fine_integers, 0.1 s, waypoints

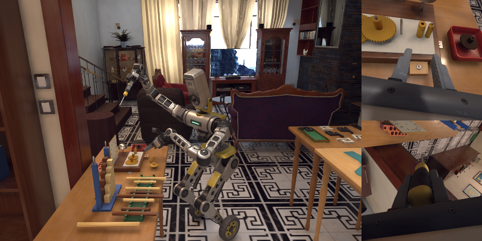R 480 -283 1234, 67 38 -64, 4 84 54, 29. L 463 -101 856, 53 -63 -56, -76 -65 1, 34. Base. Camera 1307 1345 1553, -59 -75 -29, -78 62 -2
48017,-28341,123416,3062,23412,6652,2898,46344,-10149,85557,22468,-10321,11803,3404,0,0,0

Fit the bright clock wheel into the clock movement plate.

48015,-28401,123435,3048,23503,6608,1910,47151,-6687,85483,23157,-9569,12049,3404,-1,-1,0
